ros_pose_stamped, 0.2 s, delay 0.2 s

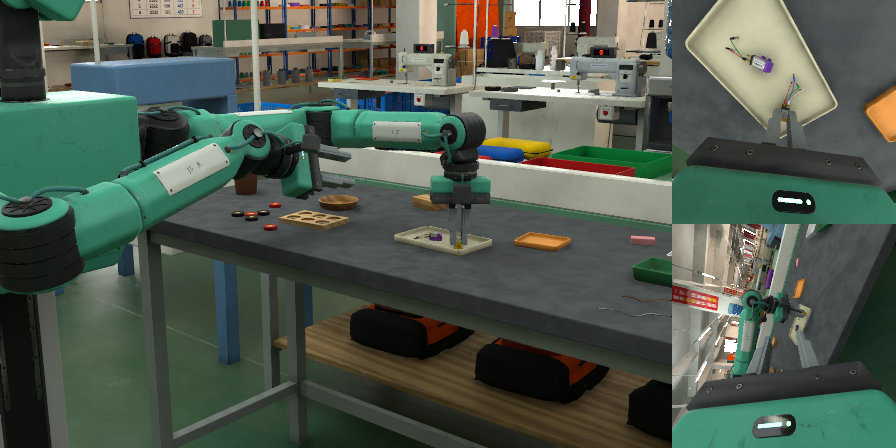R 469 335 202, 17 95 -26, 44 -31 -84, 36. L 493 641 24, 0 -2 -100, 76 65 -1, 10. Camera 1403 -721 458, -65 72 -24, 74 67 -1
right_pose: {position: {x: 0.4692, y: 0.3348, z: 0.2015}, orientation: {x: -0.784, y: -0.134, z: -0.205, w: 0.571}}
right_gripper: {position: 0.0363}
left_pose: {position: {x: 0.4934, y: 0.6413, z: 0.0244}, orientation: {x: 0.419, y: 0.908, z: -0.007, w: 0.004}}
left_gripper: {position: 0.0101}

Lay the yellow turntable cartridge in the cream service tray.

right_pose: {position: {x: 0.4695, y: 0.3352, z: 0.2015}, orientation: {x: -0.784, y: -0.134, z: -0.205, w: 0.571}}
left_pose: {position: {x: 0.4935, y: 0.6421, z: 0.0219}, orientation: {x: 0.419, y: 0.908, z: -0.011, w: 0.001}}
left_gripper: {position: 0.0261}
